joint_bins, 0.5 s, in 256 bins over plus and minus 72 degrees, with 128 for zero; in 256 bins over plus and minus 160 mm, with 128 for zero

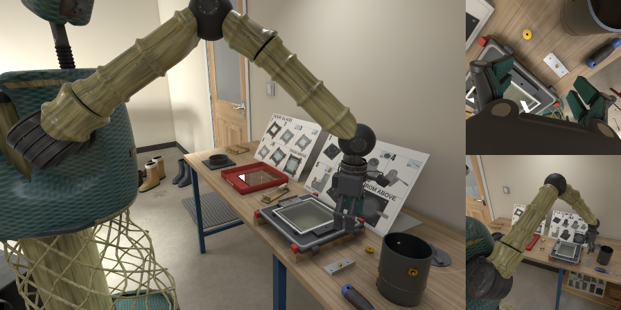R joints 126 -8 -15 85 24 -45 17, 856 -276 136, 0 0 -100, -61 -79 0, 104. Torso joints 663. Base. Camera 518 -896 568, 3 94 -33, 100 -6 -6

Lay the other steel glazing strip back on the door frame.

119 127 121 132 144 137 158 237 128 128 128 128
